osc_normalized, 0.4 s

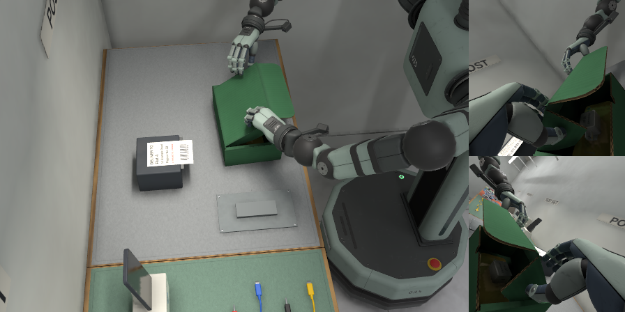R 558 -129 926, 15 58 -80, 53 64 56, 44, tips 13 12 104, 17 69 105, 3 67 105, -11 67 102. L 545 64 925, 20 -57 -80, -58 59 -56, 33, tips 12 -15 105, 18 -60 105, 3 -59 105, -10 -53 102. Base. Camera 717 939 1935, -8 -61 -79, -99 12 1

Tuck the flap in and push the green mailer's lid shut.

[-0.094, -0.015, 0.325, -0.040, 0.066, -0.105, -0.10, -0.005, 0.006, 0.000, 0.006, -0.010, 0.000, 0.000, 0.000, 0.000, 0.000, 0.000, 0.000, -0.001, -0.002, -0.001, 0.000, 0.000, 0.000, 0.28, 0.000, 0.000, 0.000, 0.000, 0.000, 0.000, 0.000, 0.000, 0.000, 0.000, 0.000, 0.000, 0.000, 0.000, 0.000]
